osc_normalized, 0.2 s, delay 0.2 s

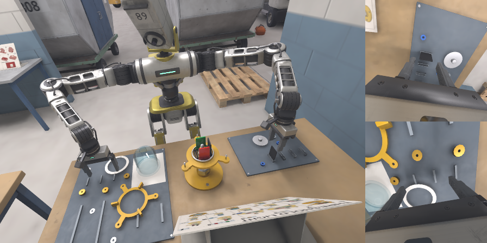R 395 -358 51, 9 1 -100, 1 -100 -1, 110. L 467 387 103, 0 0 -100, -100 0 0, 54. Base. Camera 928 -24 676, -78 6 -63, 16 98 -10

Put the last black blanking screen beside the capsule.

[0.000, 0.000, 0.000, 0.000, 0.000, 0.000, -1.00, 0.003, -0.001, -0.099, 0.000, 0.000, 0.000, 0.02, 0.000, 0.000, 0.000]
